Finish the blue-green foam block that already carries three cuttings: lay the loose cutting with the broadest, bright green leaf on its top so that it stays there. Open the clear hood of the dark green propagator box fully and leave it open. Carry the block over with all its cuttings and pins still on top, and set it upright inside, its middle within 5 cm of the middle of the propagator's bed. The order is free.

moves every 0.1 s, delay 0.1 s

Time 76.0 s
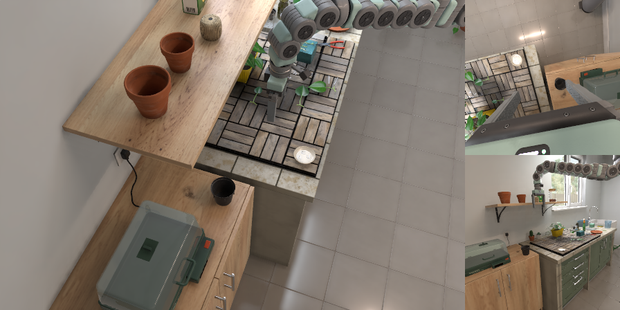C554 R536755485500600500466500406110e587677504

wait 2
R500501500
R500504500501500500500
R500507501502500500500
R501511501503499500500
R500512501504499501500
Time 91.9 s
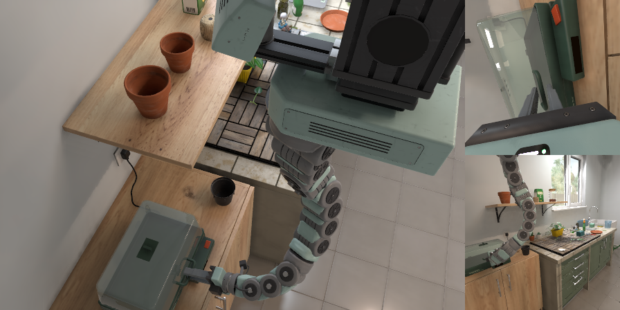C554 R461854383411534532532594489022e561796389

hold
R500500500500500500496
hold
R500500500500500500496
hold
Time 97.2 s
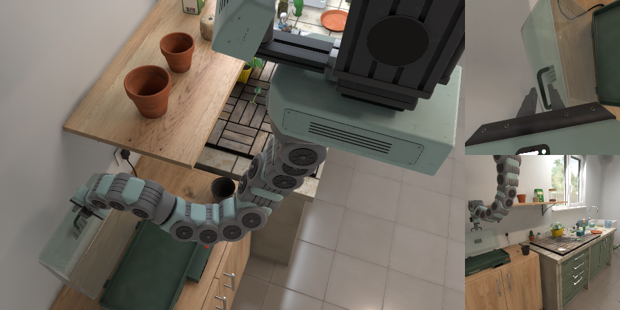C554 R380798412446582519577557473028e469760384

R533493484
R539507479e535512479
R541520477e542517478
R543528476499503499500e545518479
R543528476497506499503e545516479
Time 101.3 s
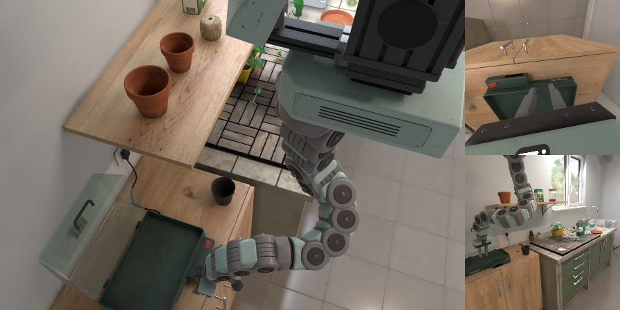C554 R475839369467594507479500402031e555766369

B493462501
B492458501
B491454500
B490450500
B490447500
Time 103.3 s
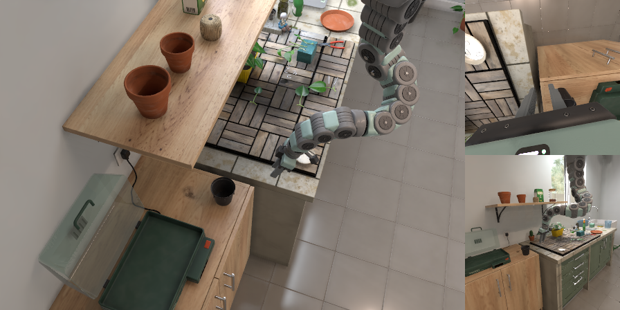C554 R544839485467594507479500402031e626766486

B486428500
B486428500
B487429500
B487431500
B487433501
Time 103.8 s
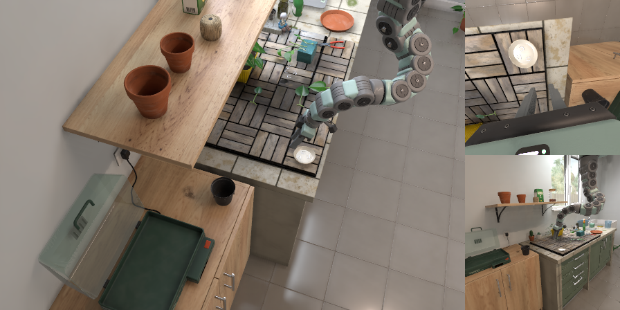C554 R565839519467594507479500402031e646766521

B487434501
B488436500
B488438500
B489441500
B489443500
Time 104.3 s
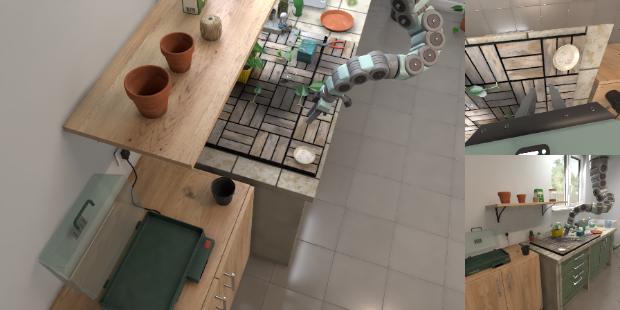C554 R583839550467594507479500402031e664766551

B490446500
B490450501
B491453501
B492456500
B493460500
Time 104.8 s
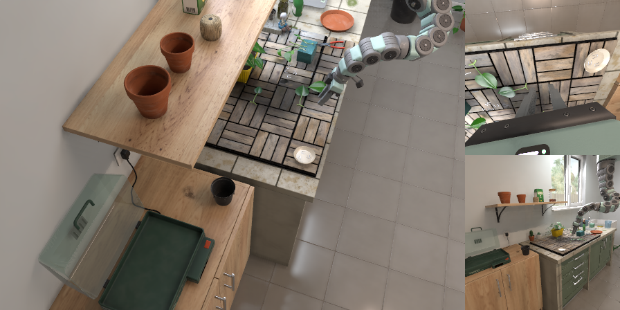C554 R598839574467594507480500402031e678766575

B493464500
B493467500
B494471500
R500500500 B496475500
B496480500
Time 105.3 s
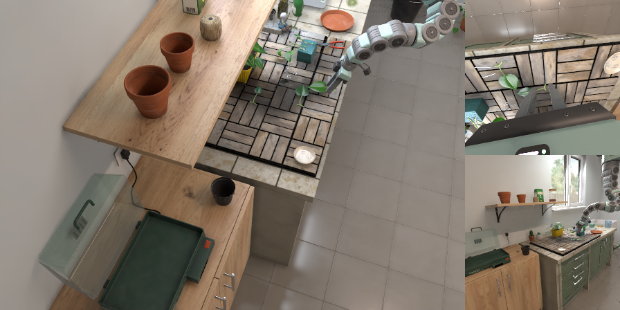C554 R607839590467594507480500402031e687766590

B497484500
B498488500
B499492500
hold
hold
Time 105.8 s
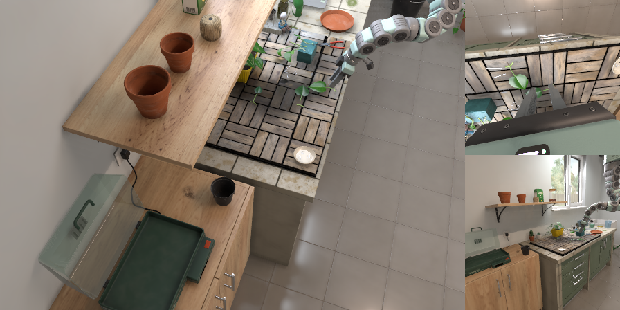C554 R611839597467594507480500402031e690766595

hold
hold
R502504505
R504509511500501500500
R507516521500502500500
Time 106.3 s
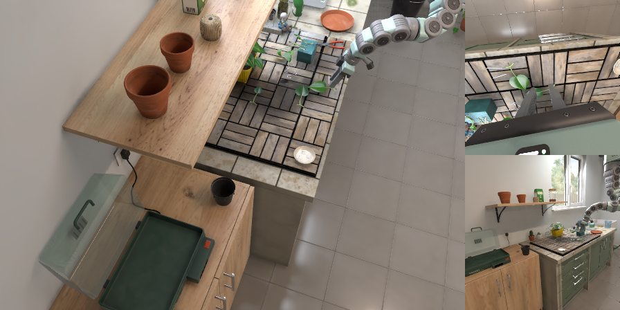C554 R611841598467594507479500402031e691767596

R509521528500502500500
R510524534500502500500
R510526536500503500500
R511526536500503500500
R510523531500503501500
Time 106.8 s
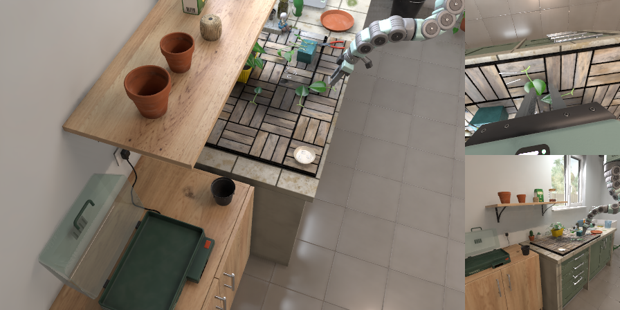C554 R616854615467594508475500403031e694774605

R508517523
R506512515500501500500
R502506507
hold
hold
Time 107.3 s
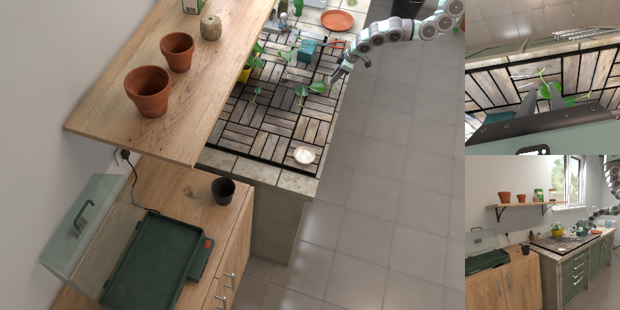C554 R619859623467594509473500404031e697777609

hold
hold
R500505500500499500497
R500512499500498500500
R500519499500497500500
R499521499500497500500
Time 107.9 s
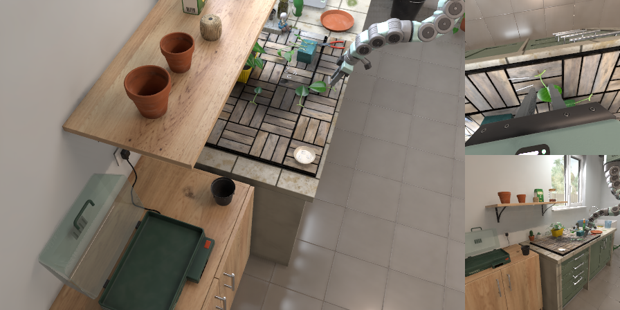C554 R619864622467594509475500403030e696780610

R499519500500498500497
R501516500500499500497
R501512500
R500510501500500500497
R499506500
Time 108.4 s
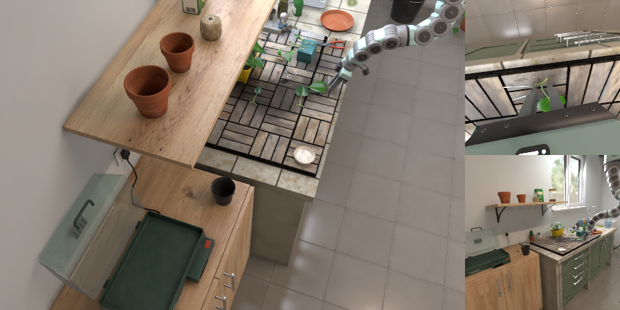C554 R619872622467594508477501403022e695784611

R499502499500500500496
R499501500
R500500500500500500504
R500500500
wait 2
R500500500500500500497
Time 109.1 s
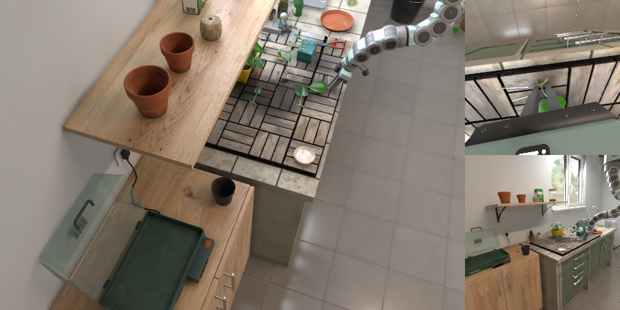C554 R619872622467594508477500403019e695784612

R500500500500500500497
hold
R500500500500500500497
R500500500500500500497
hold
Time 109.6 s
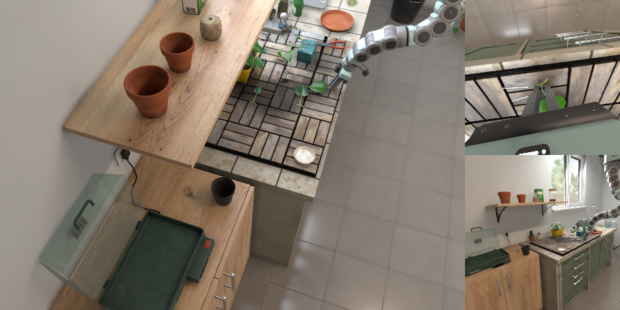C554 R619872622467594508477500403019e695784612

R500500500500500500497
hold
R500500500500500500497
hold
R500500500500500500497
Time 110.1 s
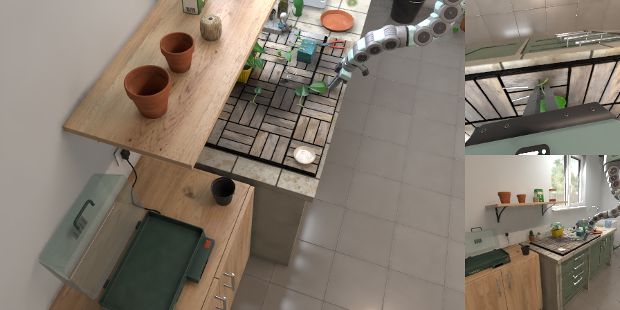C554 R619872622467594508477500403016e695784612

hold
hold
R500500500500500500497
hold
hold
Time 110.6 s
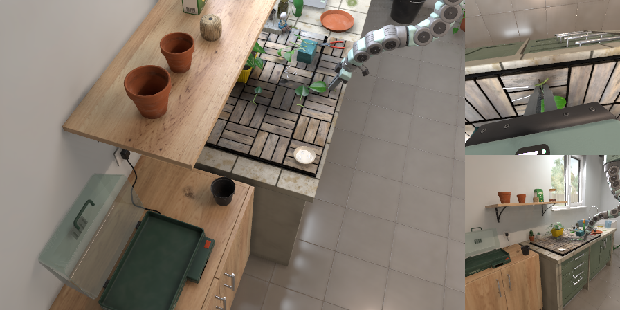C554 R619872622467594508477500403010e695784612

hold
hold
R500500500500500500497
hold
hold
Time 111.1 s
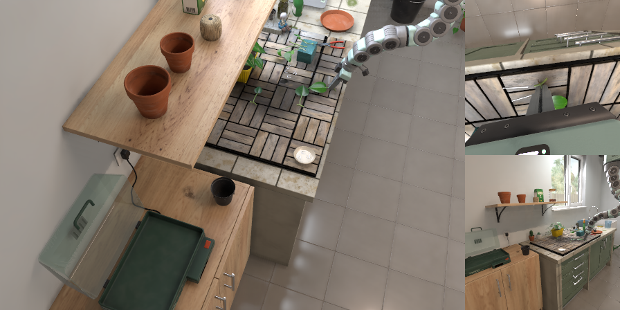C554 R619872622467594508477500403003e695784612

R500500500500500500506
hold
hold
hold
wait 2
R500493500
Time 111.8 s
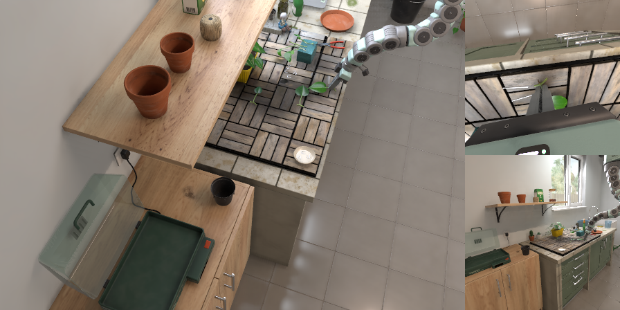C554 R619872622467594508477500403003e695784612

R500484500
R500471500
R499462501
R498457505501501500500
R494455513501503500500
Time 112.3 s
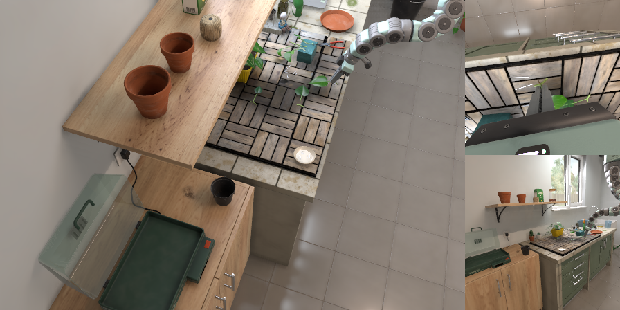C554 R618857623466594508477500403003e697777610

R489463525500505499500
R483474536500507499500
R478486543501508500500
R477494546501509500500
R476498547501510500500
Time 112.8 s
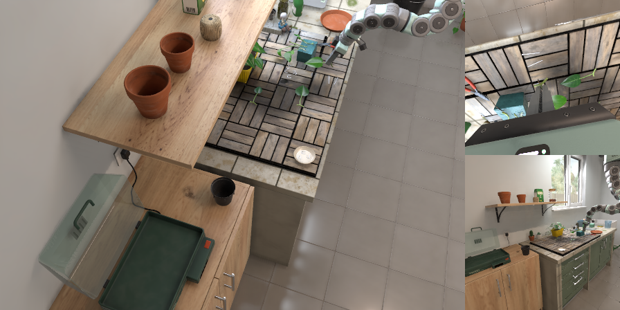C554 R609845641468594512465500406003e685776613

R477499547500509500500
R478500547500509500500
R477498547500509500500
R477498544500509500500
R481499539500508500500
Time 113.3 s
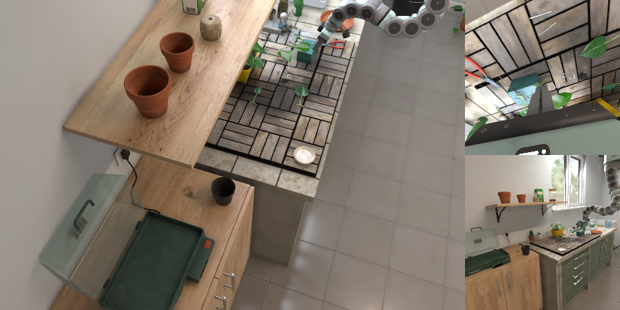C554 R597845665471594517450500413003e664780621

R486499529500506500500
R492499520501504500500
R496500510
hold
R500500500
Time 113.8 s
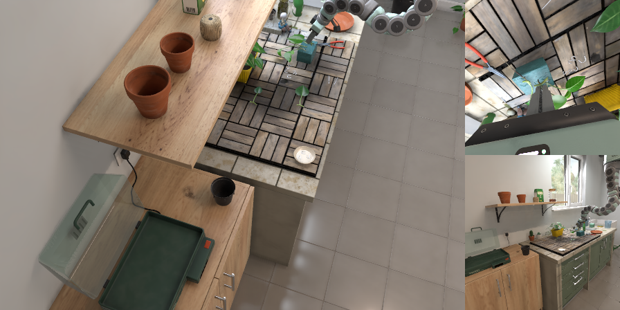C554 R593844674472594519445500417003e657780626

hold
hold
R500505499
R499511499499500500500
R499515499
R499515500
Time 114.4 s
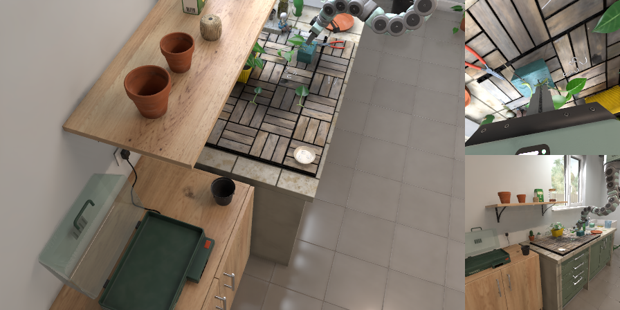C554 R592848674472594518445500417003e656782626

R500513500
R500511500500500501500
R501511499
R500509499
R500505500
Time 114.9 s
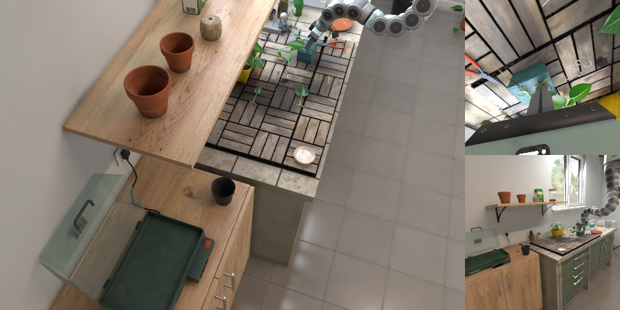C554 R592855674471594518445500417003e657784626

hold
hold
hold
hold
R499500500500500500511
hold
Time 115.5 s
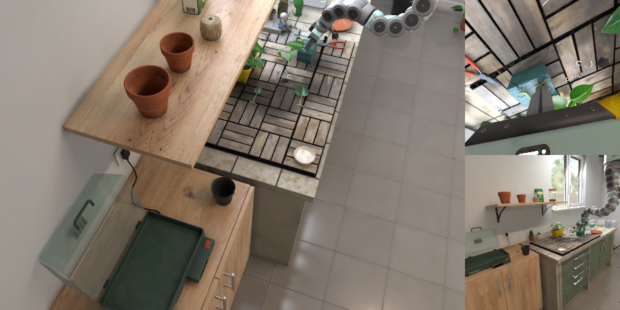C554 R592855674471594518445499417003e657784626

hold
hold
hold
hold
R500500500
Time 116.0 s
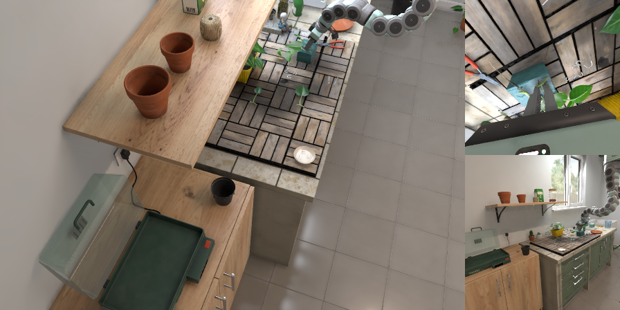C554 R592855674471594518445499417014e657784626

hold
R500499500
R500494500
R500487500500500500540
R500482501499498497540
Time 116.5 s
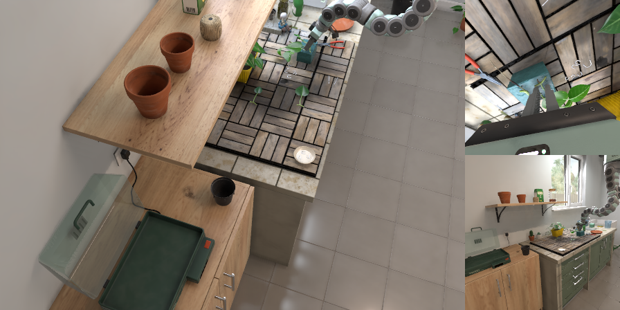C554 R592852674471594518445499417014e657783626

R501481503497496494540
R501486506495494491540
R503493507494493488540
R504497508493492486540
R503497509492492485540
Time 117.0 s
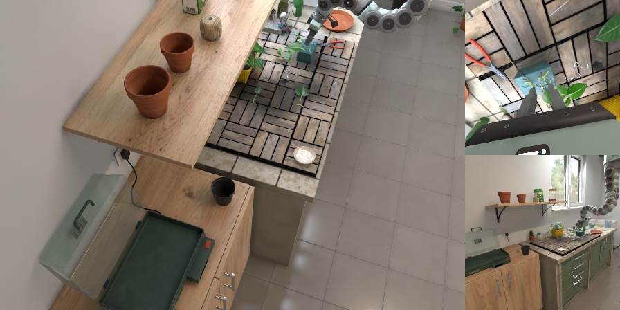C554 R593846676485598509454501411039e647780637

R504498509493493487540e469492527
R503498507495494489540e473492518
R504499502496496493540e483494510
R500498502498499497540
R501500500499500499540
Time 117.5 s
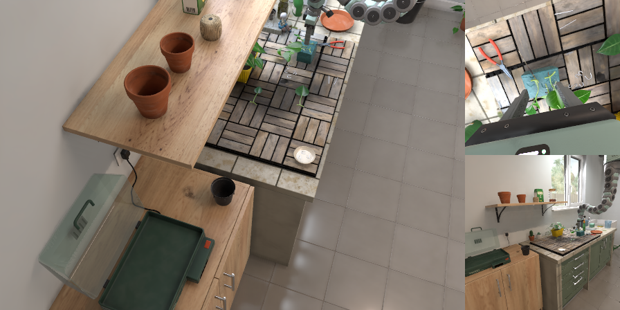C554 R594845679500600500462500408077e636777645

R501501500500500500533
hold
hold
hold
hold
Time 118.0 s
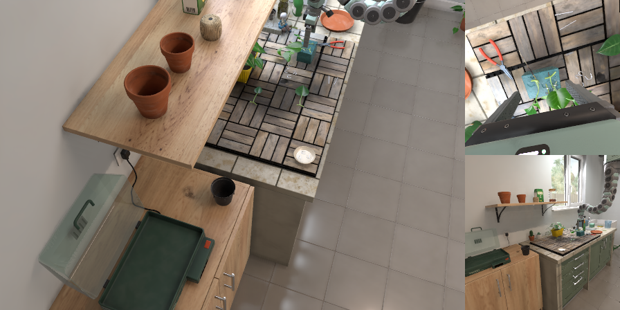C554 R594845679500600500462500408110e636777645

R500506499
R501513499
R501518499500500499500
R500519499
R500518500
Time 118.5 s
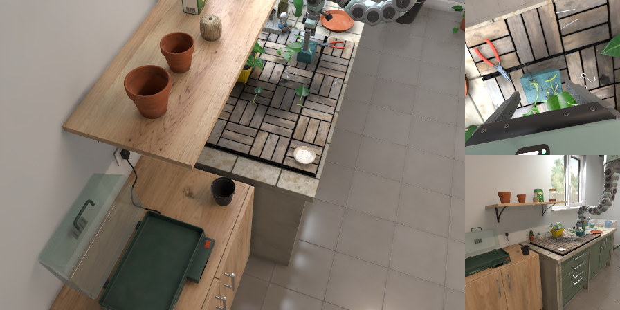C554 R594852679501600500462500408110e636779645

R501518499
R500517500
R500517500
R501517500
R500517500
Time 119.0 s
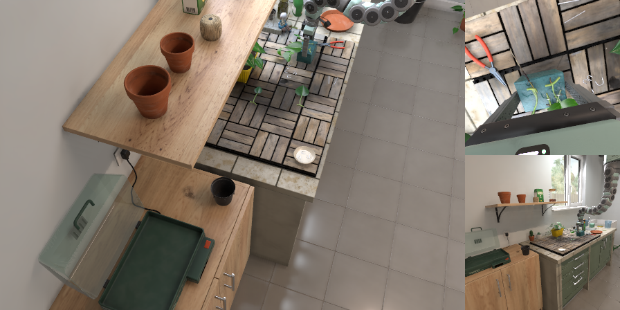C554 R595861679501600500462500408110e637782646

R500516500
R500514500
R500508499
hold
hold
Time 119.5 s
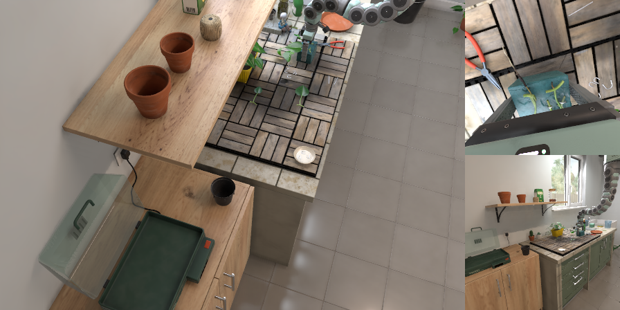C554 R595867679501600500462500408110e638784646

R500500500500500500493
hold
hold
hold
hold
R500501499500500500493
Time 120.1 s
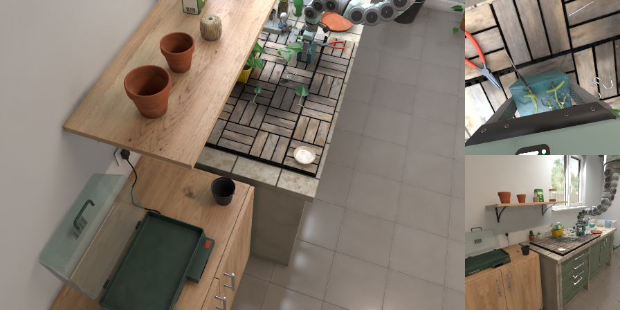C554 R595867679501600500462500408105e638784646

hold
R500501499500500501493
hold
hold
R500492499
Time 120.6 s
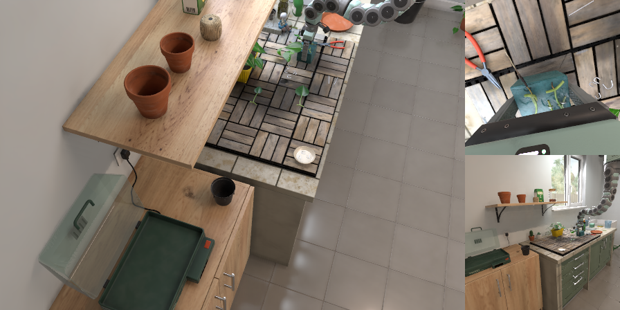C554 R595867679500600501462501408100e638784646

R500483499499500500493
R498470501500500500504
R498463501500500500500
R500462493500500500504
R501465485e496486480
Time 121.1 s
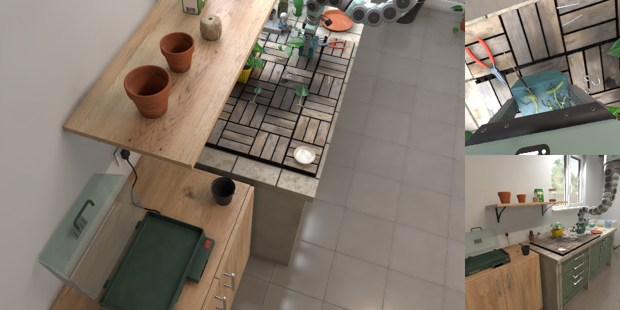C554 R595853677500600500462500408099e639780643

R503476472e494485464
R505486461e496483453
R509494455e499481448
R509496455e502478447
R509497455e503475450
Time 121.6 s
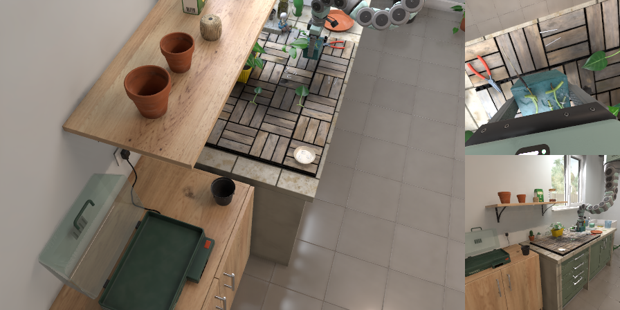C554 R599846658500600500462500408099e639771620

R508497455e509479458
R509498454e515485465
R510499455
R509499455e523497476
R507499457e523500480
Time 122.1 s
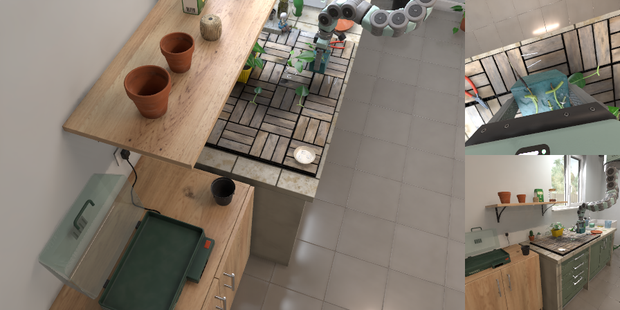C554 R604846634500600500462500408099e647764601

R506499466e519502486
R503498476e514503493
R501498489
hold
hold
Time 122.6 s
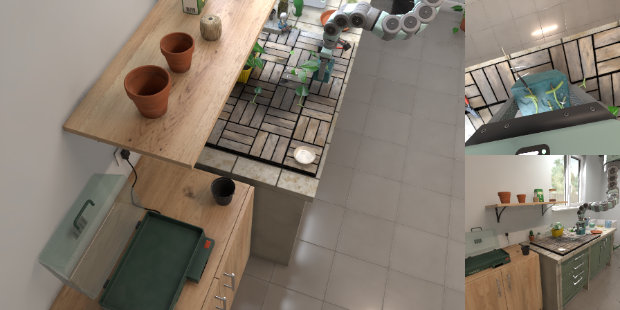C554 R606846623500600500462500408099e654765597

R500498500
hold
B500501500
B500504500
B501508500
B502513500
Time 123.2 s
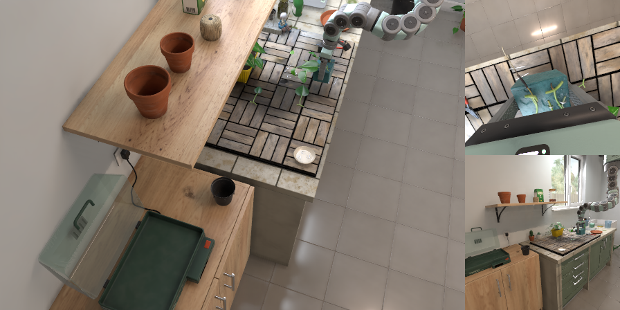C554 R605846621500600500462500408099e653765596

B502517500
B503521500
B503526500
B504530500
B504534500
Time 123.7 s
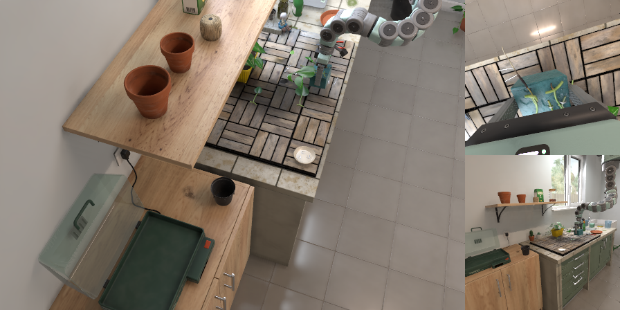C554 R600846610500600500462500408099e647765584

B505537499
B505541499
B506545500
B506548500
B506551500
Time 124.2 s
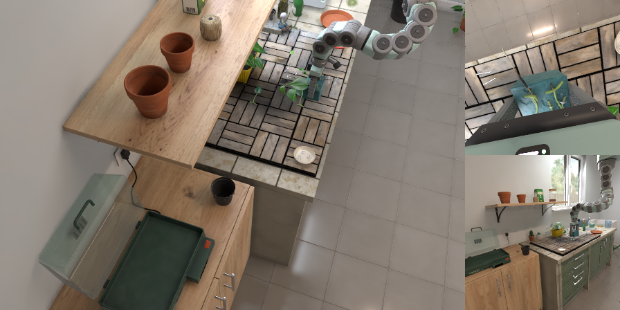C554 R589846589500600500462500408099e637765564

B507554499
B507557499
B507560500
B508563500
B509565500
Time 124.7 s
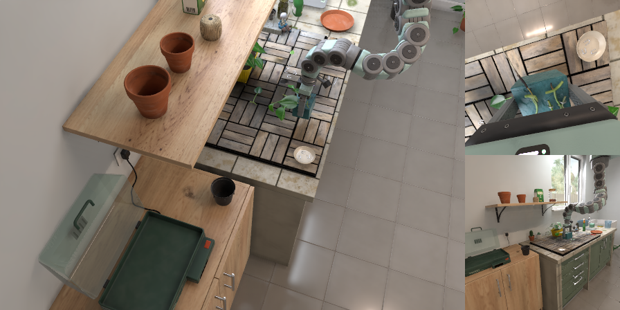C554 R575846561500600500462500408099e622765535

B509567499
B508569499
B508570500
B509571500
B509572499
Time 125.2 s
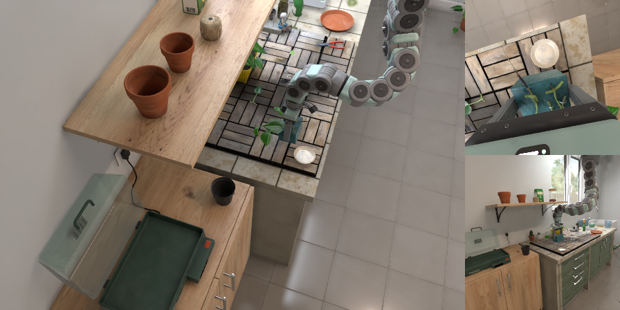C554 R557846527500600500461500408099e605765501

B509574499
B509574500
B510574500
B510574499
B509575499
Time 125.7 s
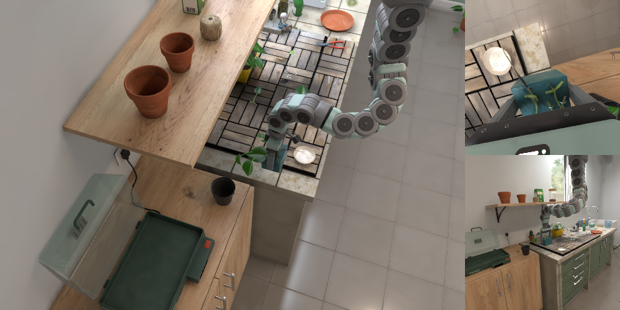C554 R538846491500600500461500408099e586765465

B509574500
B509573500
B509572499
B509571499
B509569500
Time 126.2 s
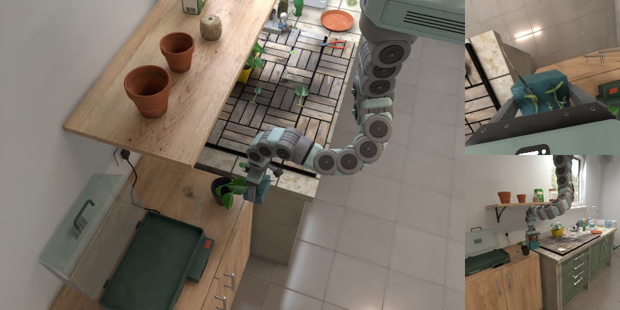C554 R520846455500600500461500408099e568765429

B508567500
B508565499
B508563499
B508561500
B507559500
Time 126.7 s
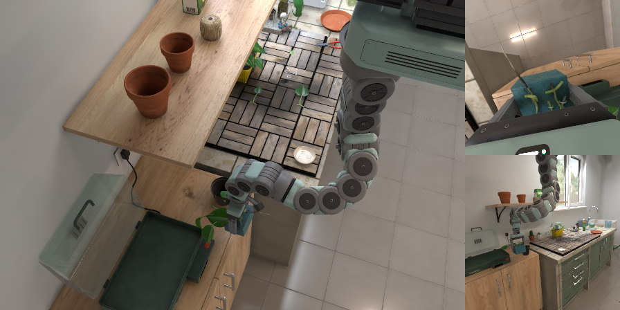C554 R503846424500600500461500408099e551765397

B507556500
B507553499
B506549499
B506546500
B505542500
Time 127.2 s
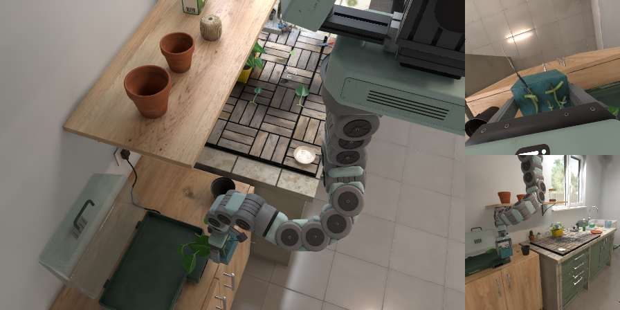C554 R490846398500600500461500408099e538765372

B505539500
B504535500
B504531500
B503527499
B503523499
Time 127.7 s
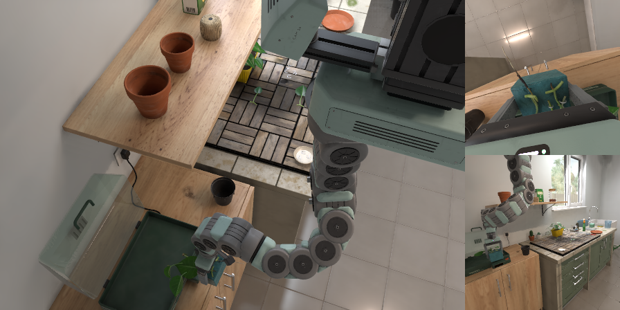C554 R482846382500600500461500408099e529765356

B503519500
B502513500
hold
hold
hold
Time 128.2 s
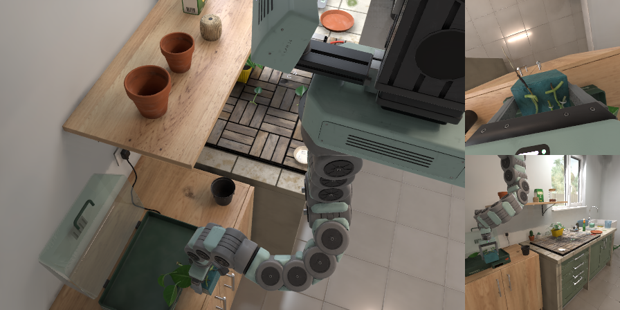C554 R479846377500600500461500408099e526765350

hold
hold
R492498503
R483498506
R469498511
R460498513
